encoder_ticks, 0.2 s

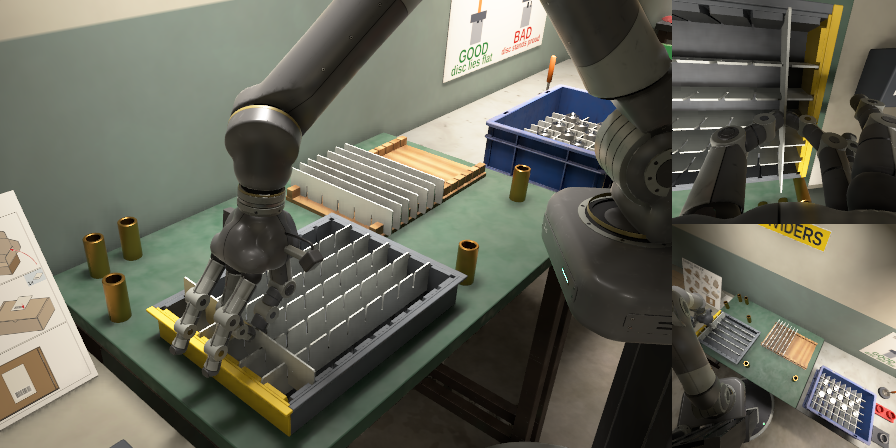R joints -4 29 10 109 -10 42 -51, 585 142 934, 8 11 -99, 61 78 14, 0, tips 0 -11 175, 30 95 176, 0 8 177, -30 99 175. Torso joints 768. Base. Camera 434 822 1501, 5 -86 -51, -100 -7 2
2001,2383,2162,3287,1934,2527,1471,0,0,-11,175,30,95,176,0,8,177,-30,99,175,768,0,0,2048

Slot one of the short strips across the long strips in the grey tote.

1984,2397,2140,3284,1954,2513,1459,0,0,10,164,30,95,176,0,-25,157,-30,99,175,767,0,0,2048
